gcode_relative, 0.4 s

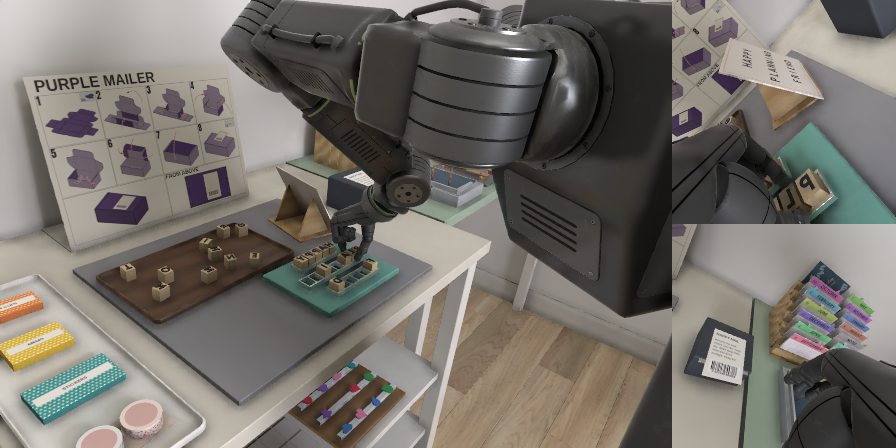R 552 -135 1050, 0 0 -100, 100 0 0, 81, tips 13 -10 103, 18 89 104, 3 90 105, -11 90 102, -24 88 86. L 463 104 842, 0 2 -100, -88 -48 -1, 9, tips 13 -24 104, 13 -53 106, 6 -38 53, -8 -36 47, -18 -35 43. Base. Camera -247 459 1275, 82 -37 -43, -37 -92 9

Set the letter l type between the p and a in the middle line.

T2 G91 G1 X-0.3 Y-0.4 Z10.8 A0.0 B0.0 C0.0 S14.6
T2 M100 (thumb) -0.2 4.0 0.0
T2 M100 (index) -0.3 -4.1 0.1
